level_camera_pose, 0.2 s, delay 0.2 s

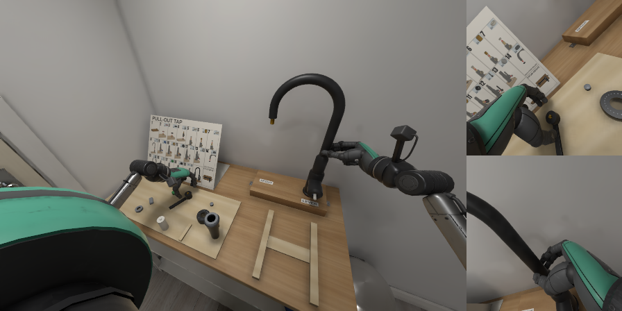R 294 306 418, -68 40 61, 66 -1 75, 19, tips 23 31 123, 23 66 126, 6 64 125, -10 43 56, -22 42 51. L -224 496 448, 0 100 0, -55 0 -83, 58, tips 15 -11 124, 24 -84 126, 6 -84 126, -10 -41 66, -21 -39 60. Base. Head 32 31. Camera 1340, -3 59 81, 100 5 0
R573577354432540561566499575019t500500500i500500500m500500500r500500500l500500500 L444624362500600500445500417058t500500500i500500500m500500500r500500500l500500500 B500500500 E500500

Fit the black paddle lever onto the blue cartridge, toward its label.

R573577355432540561566499575004t504535483i497481493m500483493 L444629362500600500446501416038t501484498i499510500m500510499
